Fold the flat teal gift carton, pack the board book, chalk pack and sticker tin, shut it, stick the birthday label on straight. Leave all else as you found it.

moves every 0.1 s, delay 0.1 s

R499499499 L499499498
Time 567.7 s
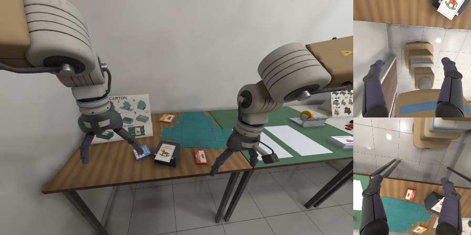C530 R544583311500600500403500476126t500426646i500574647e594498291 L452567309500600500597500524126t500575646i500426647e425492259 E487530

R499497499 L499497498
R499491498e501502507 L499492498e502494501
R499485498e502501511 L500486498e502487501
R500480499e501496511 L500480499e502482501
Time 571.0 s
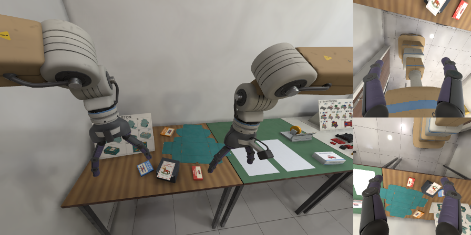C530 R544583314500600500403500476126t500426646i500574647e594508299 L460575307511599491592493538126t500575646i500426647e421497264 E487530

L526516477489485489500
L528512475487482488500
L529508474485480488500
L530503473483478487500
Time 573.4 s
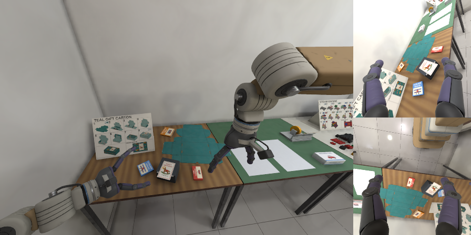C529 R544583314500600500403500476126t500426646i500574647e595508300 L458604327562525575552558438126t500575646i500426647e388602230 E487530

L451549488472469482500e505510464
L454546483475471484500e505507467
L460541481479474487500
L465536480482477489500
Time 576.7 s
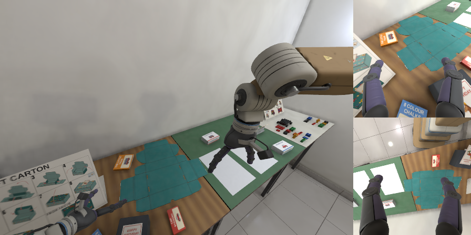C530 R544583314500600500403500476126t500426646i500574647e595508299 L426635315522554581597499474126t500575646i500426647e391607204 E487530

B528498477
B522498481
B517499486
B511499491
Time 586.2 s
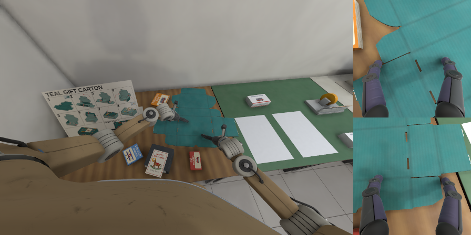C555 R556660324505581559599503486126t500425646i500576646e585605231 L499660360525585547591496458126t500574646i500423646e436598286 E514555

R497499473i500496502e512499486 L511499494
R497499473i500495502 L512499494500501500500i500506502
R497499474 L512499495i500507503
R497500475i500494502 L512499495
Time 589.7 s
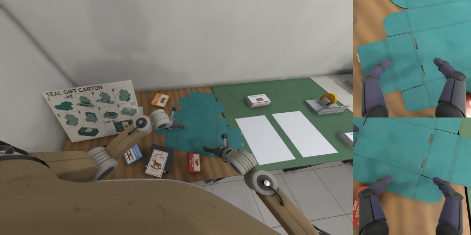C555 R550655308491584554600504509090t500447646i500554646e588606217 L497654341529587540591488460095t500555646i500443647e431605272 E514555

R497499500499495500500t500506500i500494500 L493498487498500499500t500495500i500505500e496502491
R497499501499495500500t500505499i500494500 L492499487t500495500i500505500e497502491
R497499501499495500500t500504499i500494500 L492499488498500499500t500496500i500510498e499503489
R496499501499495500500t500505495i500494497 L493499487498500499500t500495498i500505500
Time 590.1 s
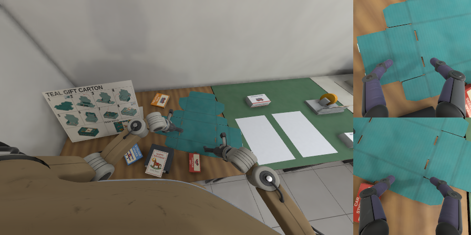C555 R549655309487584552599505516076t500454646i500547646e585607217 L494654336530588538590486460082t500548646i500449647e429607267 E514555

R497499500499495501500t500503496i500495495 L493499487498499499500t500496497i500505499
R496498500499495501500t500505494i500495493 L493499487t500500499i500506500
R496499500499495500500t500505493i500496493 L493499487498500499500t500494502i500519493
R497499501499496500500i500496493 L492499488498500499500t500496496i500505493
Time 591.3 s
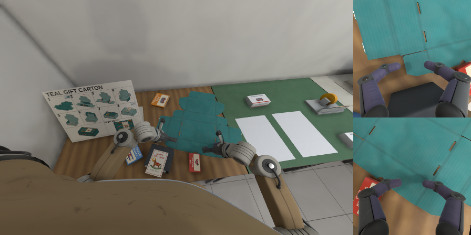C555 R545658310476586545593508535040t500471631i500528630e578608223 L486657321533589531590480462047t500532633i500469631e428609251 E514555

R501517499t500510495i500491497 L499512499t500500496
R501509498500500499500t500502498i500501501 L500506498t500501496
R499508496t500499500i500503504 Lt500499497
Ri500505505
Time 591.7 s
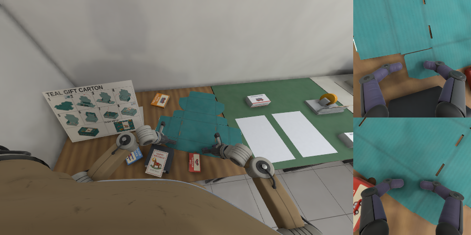C555 R545664311476586545593507536031t500476629i500523626e580608223 L485663321533589532590480462042t500531631i500472629e423608253 E514555

Rt500497502i500506506 L499500499i500497501
Rt500496502i500507507 Li500497502
Ri500508508 L500500499i500496502
Rt500496502i500509508 L503499498
Rt500497502i500509508 L507499498
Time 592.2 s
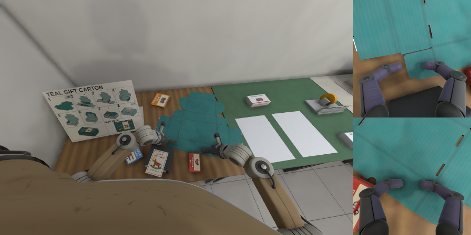C555 R545664311477586545593506536034t500473629i500524627e580608223 L485663322533589532590480462043t500531630i500472629e423608253 E514555

Rt500497502i500510508 L508499498i500497502
Ri500511509 L508500497499501500500
Rt500498502 L508500497i500499502
Ri500512509 L508500498e500500505
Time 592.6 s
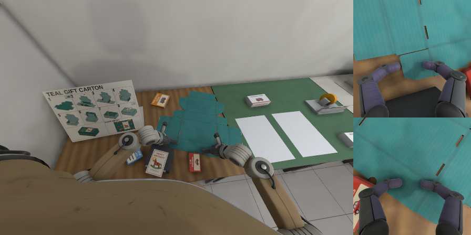C555 R545664311477586545593506536036t500471630i500524628e580608223 L488662321533589531590480462046t500531630i500468630e425609254 E514555

Ri500513509 L506499499500500499500i500500502
Ri500513509 Li500503502
Rt500499501i500514509 L504498500i500504501
L504495500i500505501
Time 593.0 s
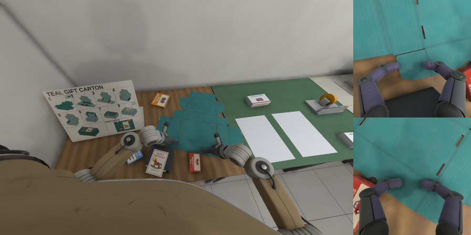C555 R545663311477586546593506536037t500471631i500525629e581608223 L490662321533589531590480462049t500531630i500465631e425608255 E514555

Ri500515510 L504493500i500507500
Ri500516510 L503491500i500509499
L505489499i500510498
Rt500500501i500517509 L507488499i500510498
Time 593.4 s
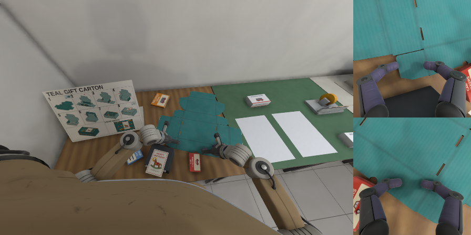C555 R545663311477586546593506536037t500471631i500525629e581608223 L490660321533589531590480462050t500531630i500464633e426609254 E514555

Rt500501500 L509487498i500511497
Ri500517509 L512487498i500513496
Rt500500499i500517509 L515487497i500514496
Ri500517509 L519486496i500516495
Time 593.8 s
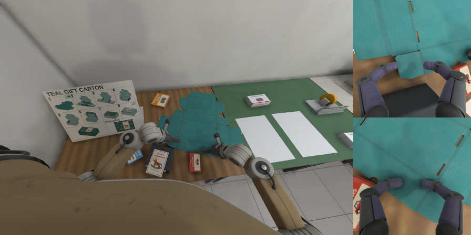C555 R545663311478586546593505536038t500472631i500526629e581608223 L492655320533589531591480463051t500531630i500463633e430609253 E514555

R501509498t500500499 L520487497500501499500i500510497
L520488497501502499500t500498500i500499501
L522490497501503498500i500495502
L523494497501503498500t500497500i500499502
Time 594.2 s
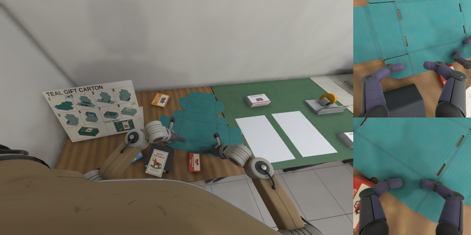C555 R545663311477586546593505536039t500472630i500527630e580608223 L500650319534589531590479461037t500530630i500477629e433609255 E514555

L524500498501503497500t500496499i500504499
Ri500517508 L523506498501503498500t500494500i500504500
L520510498501503498500t500497499i500504499e497497517
L517514499501503497500t500493497i500510496
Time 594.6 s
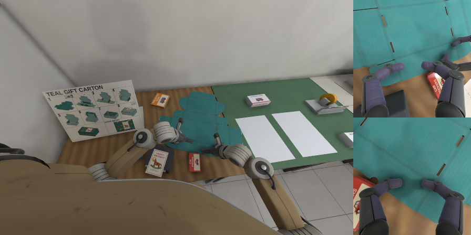C555 R545663311477586546593505536039t500472630i500527630e580608223 L510650318538587531587477457032t500526630i500477630e435608260 E514555

L513518499501503498500t500497500i500504501
R501507498t500497500i500520508 L509520499
R502498498i500521507 L504519500t500499502
R506488497498502502500i500522507e498500501 L501515500t500501500i500502500
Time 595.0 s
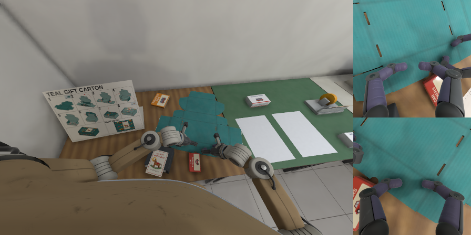C555 R545663311477586545593506536039t500471630i500527630e580608223 L516658318541586530585476453022t500521629i500482630e434607266 E514555

R521482494497509505500e496501496 L500509500500500499500t500496498i500508496
R536481490496517507500i500499498 L500503498t500498500i500503499
R546485486494522508500i500488495 L499501497i500497501
R547491486493523507500i500486494 L499500498i500494503
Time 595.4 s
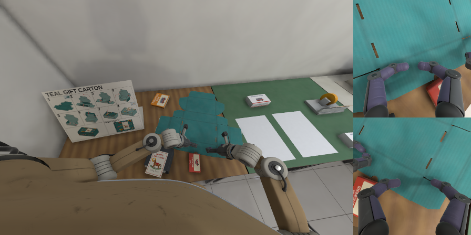C555 R553657308478587545597512523061t500469630i500547637e578608220 L516662317542586530585475453016t500518629i500487628e433607265 E514555

R533506490495516505500i500489496 Li500494503
R516518495497509502500t500501501i500491500
R506519498t500500501i500496499 Li500494502
R501513499t500502502i500491497 Li500494502
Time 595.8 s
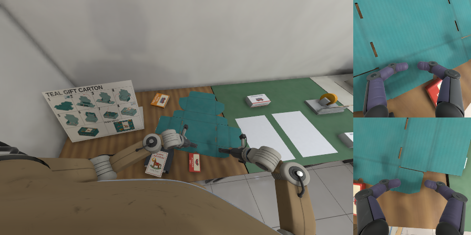C555 R567659305482588544598521499046t500469630i500531631e576608218 L516662317542586530585475453018t500518630i500484630e433607266 E514555

R500506499t500499500i500500499 Li500494503
Rt500500499 Li500494503
Ri500504501
Ri500504501 Li500494503
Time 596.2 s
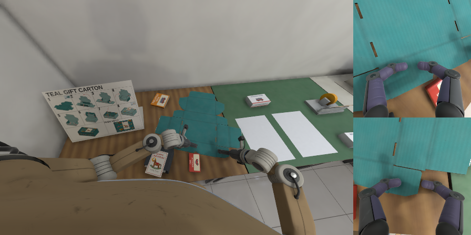C555 R568663304483588543598520498041t500469631i500527630e577608217 L516662317542586530585475453019t500519630i500483630e433607266 E514555

R499499500i500504501
R495499502 Li500493504
R491499503500499500500
R488499503i500502501
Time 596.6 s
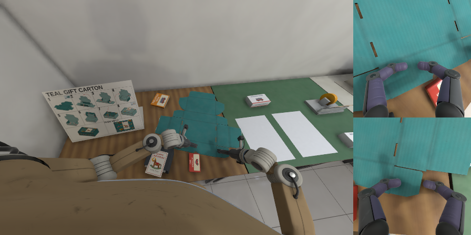C555 R567663305483588543598520498044t500470630i500531630e577608217 L516662317542586530585475453019t500519630i500483630e433607266 E514555

R489500502 Li500493504
R492499501 Li500493504
R495499501i500498502
R496497501i500496501
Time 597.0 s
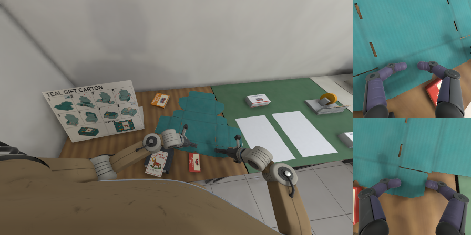C555 R564662306483589543598519499049t500469630i500535630e576608217 L516662318542586530585476453021t500519630i500482630e433607266 E514555

R496495500i500495501
R497493500i500493500
R497491500i500492499
R495488501i500491499
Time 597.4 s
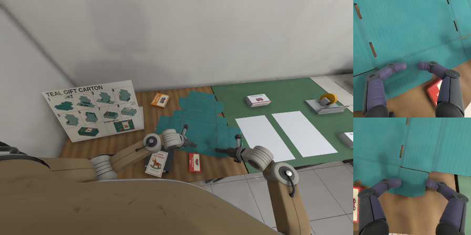C555 R564661306483589543598520499049t500470630i500535632e575608218 L516662318541586531585476453021t500519630i500481631e433607266 E514555

R493487501i500490498
R491487502 Li500496503
R490487502i500494498e492500509
R488486502i500501500
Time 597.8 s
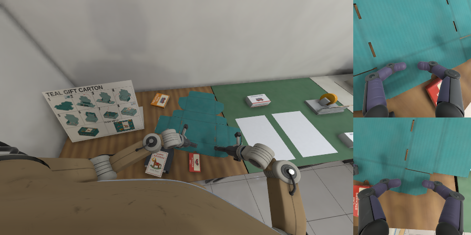C555 R561656306483588543598520499040t500470630i500527631e572609220 L516662318541586531585476453022t500519630i500481631e433607266 E514555

R486486502501499501500i500503500 Li500497503
R483487500503498501500i500504500
R479487499506497502500t500502500i500501500
R476491499507495502500i500499500
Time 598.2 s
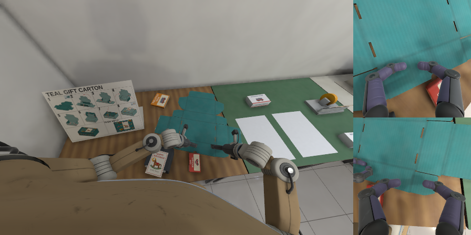C555 R555650307481587546598521501043t500469630i500529631e567609222 L516662318541586531585476453021t500519630i500481631e433607266 E514555

R475496499508494502500t500505500i500495500
R476501499509494503500t500505499i500494498 Li500497503
R478507498509495503500t500504500i500496500
R480513497509495503500t500503500i500495500e514498481
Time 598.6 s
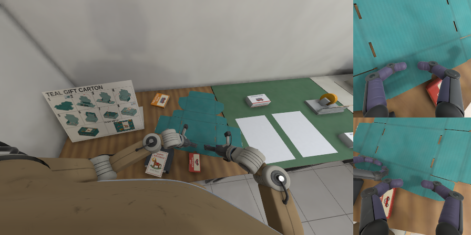C555 R544650307474580553596524512033t500475630i500525630e571609214 L516662318541586531585476453021t500519630i500481631e433607266 E514555

R484517497509495503500i500496501e511498485 Li500498503
R489520499507497502500t500502500i500496500
R493522500t500503500i500496500
R497518500t500503500
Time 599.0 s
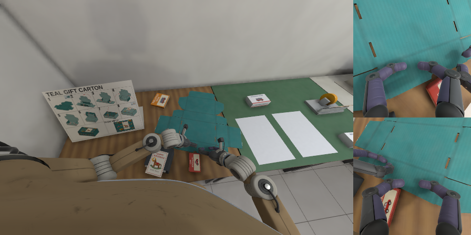C555 R538657307468574559595525520027t500477630i500520630e575608209 L516662318541586531585476453021t500519630i500481631e433607266 E514555

R500513499501499500500t500504500
R501506499t500502499i500495498
Rt500502500i500500501
Rt500502498i500495498
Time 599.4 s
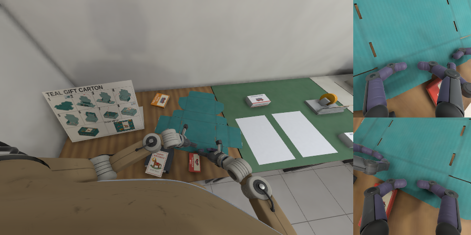C555 R538662307468573560595525521019t500481630i500516629e574608209 L516662318541586531585476453021t500519630i500482631e433607266 E514555

Rt500500501i500502501
hold
R500497499t500497501i500506502 L500499499t500502500i500496502
R505478499499502500500i500506502 L496480499500499500500i500495502
R512457498498503499500t500495500i500507502 L490459500501498500500t500505500i500492502
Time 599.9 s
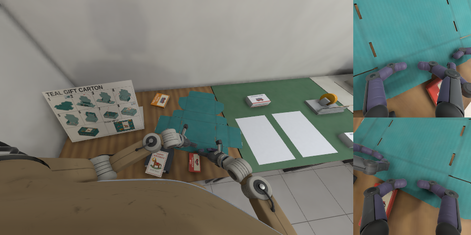C555 R538661307468574559595525520022t500480630i500519630e574608208 L515661318541586530585476453023t500520630i500480632e433607266 E514555

R519450497499504497500i500504500 L481450500505497500500i500497499e488501493
R523453498502505496500i500502500 L476453500509496500500e478500499
R515471499502504497500 L484471500i500501498e483499502
R505489499 L494489499e495499501
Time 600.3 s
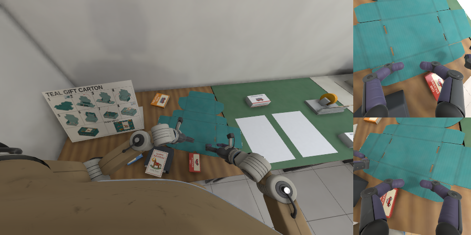C555 R546642307475574562597521514030t500476630i500523631e576608208 L508642318540583539587479455031t500524630i500476632e428607263 E514555

L499497500501500500500i500501499e499500501
Le500501500
hold
hold
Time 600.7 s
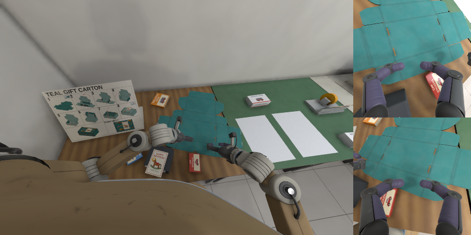C555 R547641307475574562597521514031t500476630i500523631e576608208 L507641318540583540587480455031t500524630i500477631e426607263 E514555

R500499499
R499506502498496497500t500498500i500502500 L488505502498499501500t500503500i500496500
R496519507494489492500 L467517507495498502500
R495529509491485490500t500497500i500503500e508500537 L454527508493497503500t500506500i500494500e512504463
R495532510491484489500 L449530508492496504500e513501473
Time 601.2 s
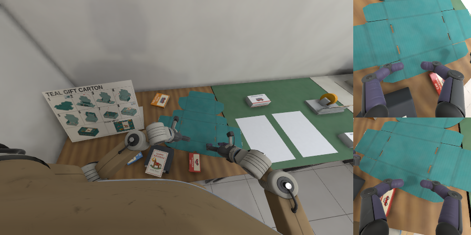C555 R546645308475578558597516520033t500475630i500524631e577608213 L501644320538584538588479457035t500526630i500475631e428608256 E514555

R496531507493487492500 L461529506494497503500
R497532503496493496500 L479529502497498502500
R499527500 L492524500
R500521499500500499500 L497517499
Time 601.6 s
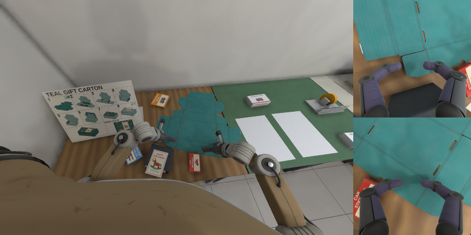C555 R545659311475586545593508536037t500473630i500526631e580607224 L485658322534589531590479462043t500530630i500471631e429609249 E514555

R500512498 L499509499500500500500
R499509497i500502502 L500503500
Ri500502504 Li500499501
R500508496i500503505
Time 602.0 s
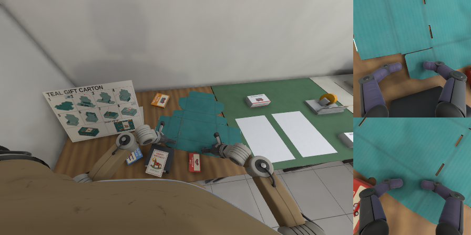C555 R545664312477586546593506536036t500473630i500525627e582607224 L485663322533589531590479463043t500531630i500472629e425609251 E514555

Li500498502
Ri500504506 L503500499
Ri500504507 L506500498i500497502
Rt500500501i500505507 L508500498
Ri500505507 L509500498i500498502
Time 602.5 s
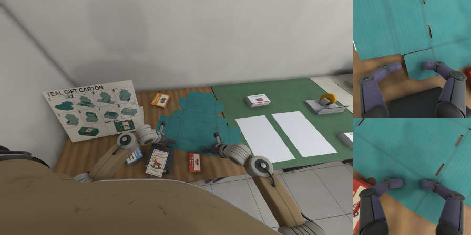C555 R545664312477586546593506536036t500473630i500525627e582607224 L486663322533589531591480463044t500531630i500470630e426609252 E514555

Rt500500501i500506508 L509500498
L508500497i500499502
Ri500507508 L507501498i500500502
Ri500508509 L505501498
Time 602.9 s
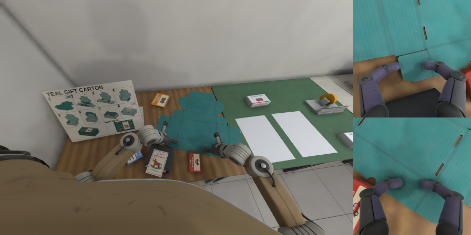C555 R545664312477586546593506536036t500472630i500525628e582607224 L489663322533589532591480463047t500531630i500468630e426609253 E514555

Li500503502
Ri500509509 Li500504502
Ri500510509 Li500505502
L503501499i500506502
Ri500511509 Li500507501
Ri500512509 L504499499i500507501
L504497499i500508501
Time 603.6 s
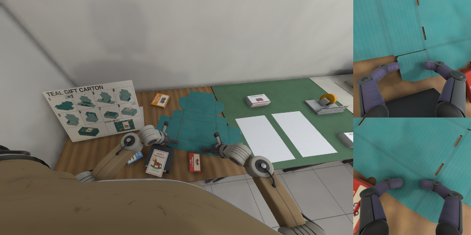C555 R545663312478586546593505536036t500473631i500525629e582607224 L489662322533589532591480463047t500530630i500467631e427609253 E514555

Rt500500499i500513509 L504496499
Li500509499
Ri500514510 Li500510498
Ri500514510
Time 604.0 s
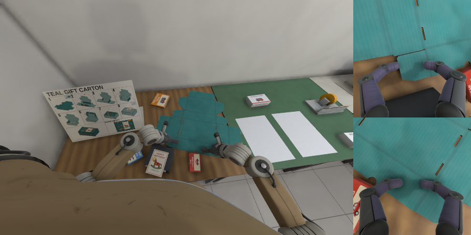C555 R545663312478586546593505536036t500473630i500525629e582607224 L489662322533589531591480463048t500530630i500466633e427609253 E514555

Ri500515510 Li500511497
L505497499i500511497
L505495498i500512496
Ri500515509 L506493498
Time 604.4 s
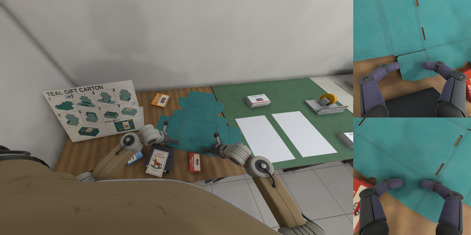C555 R545663312478586546593505536036t500473630i500526629e582607224 L489661322533589531591480463047t500530630i500467632e428609253 E514555

Ri500516509 L507493498i500512496
L509491497
L511490497i500512497
L513489497
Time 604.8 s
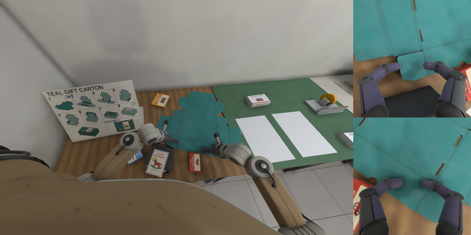C555 R545663312478586546593505536037t500473630i500526629e582607224 L490658321533589532591480463046t500531630i500468630e429609252 E514555

L515489496i500513497
L518488496i500514497
L518488496i500514498
L522488496500502499500
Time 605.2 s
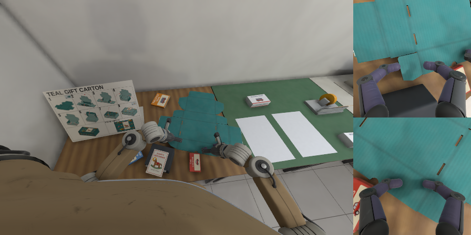C555 R546663312478586546593505536039t500473630i500529630e583607224 L494653321533589532591480463045t500531630i500470628e432609253 E514555

L521488498501502498500
Ri500512509 L521489498501503498500t500498500i500499501
L522494498501503498500i500496502
L523500498501503498500t500498500i500500502e502499514
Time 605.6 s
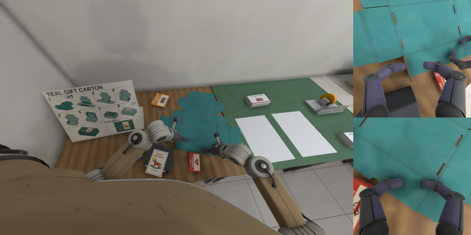C555 R545663312478586546593505536039t500473630i500528630e582607224 L503649319536588531589478459034t500530630i500479629e435609255 E514555

Ri500512509 L522505498501503498500t500496500i500498502e500499516
L520509498501503497500t500498500i500500501e500498513
Ri500512509 L517513499501503497500t500495499i500504498e500498510
L513518499e499498509
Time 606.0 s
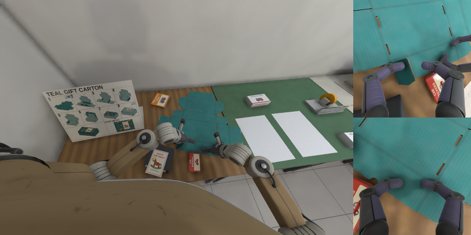C555 R545663312478586546593505536039t500472630i500528630e582607224 L512652319540586531586476455033t500526630i500477630e435608261 E514555

L509521500500502499500t500496499i500505498e499499508
R499503497t500496500i500516508 L505519500500501499500t500497499i500504499
R500491497i500517508e498500502 L501516500t500497499i500504499
R513483495497505504500i500517507e497500499 L499510499t500496499i500504499
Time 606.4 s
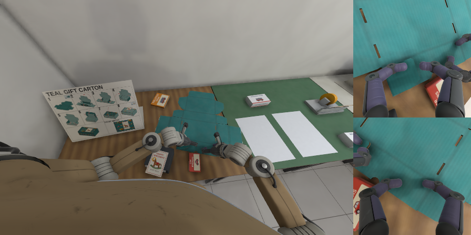C555 R545662311477586545593506536043t500471630i500530633e581607224 L516660319541586531585476454022t500522629i500483628e435607265 E514555

R532481492496514507500i500511502 L499505498t500496500i500505500
R545485487494521508500t500501501i500495496 L500503497t500496499
R549489486493524508500i500490494 Lt500496499i500504501
R540499489494520506500i500489494 Lt500501502i500493506
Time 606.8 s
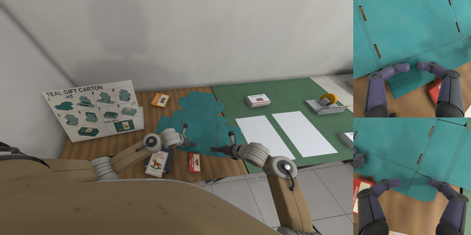C555 R559656307480587544598516514055t500469630i500541636e579608221 L515662319541586531585476454014t500518628i500488625e434607265 E514555

R522513494497511503500t500499500i500494498 Li500491507
R508520497499504501500t500501500i500492500 Li500489508
R502516498t500500499i500497499 Li500488509
R501509499500501499500t500502501i500491497 Li500487509
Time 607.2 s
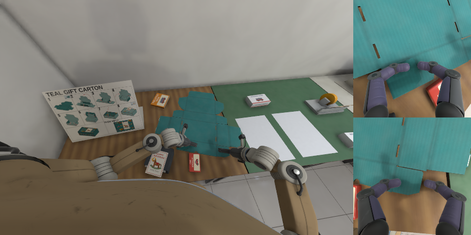C555 R568661306481588543598521499044t500470630i500530632e579608219 L515662319541586531585476454015t500519630i500488626e434607265 E514555

Rt500510497i500482491 Li500486509
Rt500499500i500502500 Li500485509
Li500484509
Ri500511503 Li500483510
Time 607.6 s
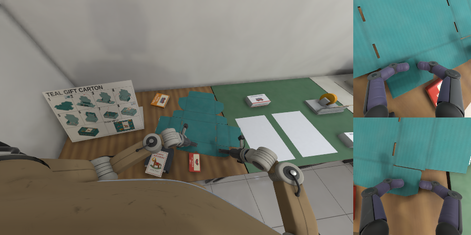C555 R568663306482588543598520499033t500474629i500523628e580608218 L516661319541586531585476454016t500519630i500486627e434607265 E514555

Ri500506501 Li500482510
Ri500504501 Li500481510
R496499502500499500500i500503502 Li500480510
R492498504500498500500 L497507500i500480510
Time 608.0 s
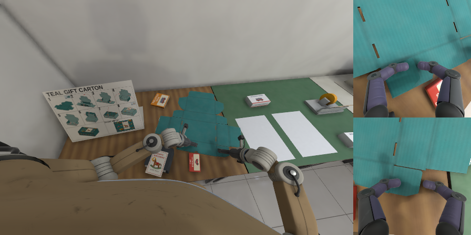C555 R568663306483588543598520499044t500469630i500529630e580608218 L516661319541586531585476454017t500519630i500486628e434607265 E514555

R489499504 L497508501i500479510
R489499503 Li500478510
R492499502
R494498502i500497501 Li500477511
